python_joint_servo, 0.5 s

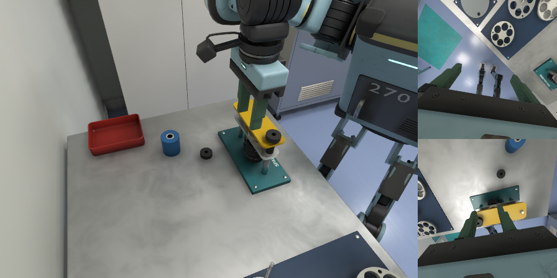R joints 147 48 -98 105 -70 97 87, 483 -240 165, 1 0 -100, -51 -86 0, 44. L joints 151 30 -95 95 -63 98 -114, 483 130 216, 0 0 -100, 0 -100 0, 110. Torso joints 364. Base. Camera 837 -53 491, -55 -44 -71, -63 77 1
right.servo_j([2.574, 0.833, -1.711, 1.825, -1.217, 1.696, 1.527])
right.gripper.move(0.044)
left.servo_j([2.634, 0.528, -1.660, 1.658, -1.093, 1.713, -1.998])
left.gripper.move(0.110)
torso.move(0.364)
base.move(0.000, 0.000, 0.000)

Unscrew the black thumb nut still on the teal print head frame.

right.servo_j([2.648, 0.734, -1.806, 1.868, -1.150, 1.588, 2.476])
